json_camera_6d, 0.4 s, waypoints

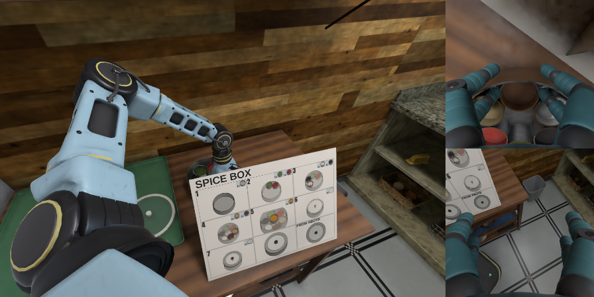R 416 217 265, 12 1 99, 99 6 -12, 112, tips 19 -66 131, 19 66 131, -19 66 131, -19 -66 131. L 18 142 709, 13 80 58, -65 51 -56, 50, tips 19 33 131, 19 -33 131, -19 -34 131, -19 34 131. Base. Head 45 42. Camera 636, 0 -74 -67
{"right": {"position": [0.416, 0.217, 0.265], "rotation": [0.061, -0.998, 0.003, 0.990, 0.060, -0.124], "gripper": 0.112, "thumb": [0.019, -0.066, 0.131], "index": [0.019, 0.066, 0.131], "middle": [-0.019, 0.066, 0.131], "ring": [-0.019, -0.066, 0.131]}, "left": {"position": [0.018, 0.142, 0.709], "rotation": [0.746, 0.305, -0.592, -0.653, 0.510, -0.560], "gripper": 0.050, "thumb": [0.019, 0.033, 0.131], "index": [0.019, -0.033, 0.131], "middle": [-0.019, -0.034, 0.131], "ring": [-0.019, 0.034, 0.131]}, "base": [0.000, 0.000, 0.000], "head": [0.785, 0.734]}

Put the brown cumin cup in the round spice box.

{"right": {"position": [0.416, 0.217, 0.265], "rotation": [0.061, -0.998, 0.002, 0.990, 0.060, -0.124], "gripper": 0.112, "thumb": [0.019, -0.066, 0.131], "index": [0.019, 0.066, 0.131], "middle": [-0.019, 0.066, 0.131], "ring": [-0.019, -0.066, 0.131]}, "left": {"position": [0.019, 0.143, 0.709], "rotation": [0.746, 0.305, -0.592, -0.653, 0.510, -0.560], "gripper": 0.063, "thumb": [0.019, 0.040, 0.131], "index": [0.019, -0.040, 0.131], "middle": [-0.019, -0.027, 0.130], "ring": [-0.019, 0.027, 0.130]}, "base": [0.000, 0.000, 0.000], "head": [0.784, 0.734]}
